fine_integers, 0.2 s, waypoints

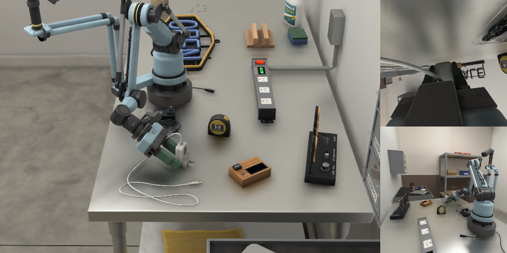R 346 -223 26, 71 44 -55, -53 85 -1, 40. Camera 1464 -1047 1053, -66 51 -55, 62 78 -2
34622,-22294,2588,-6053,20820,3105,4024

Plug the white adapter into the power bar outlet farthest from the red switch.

34418,-20702,4744,-7456,20655,2793,3025
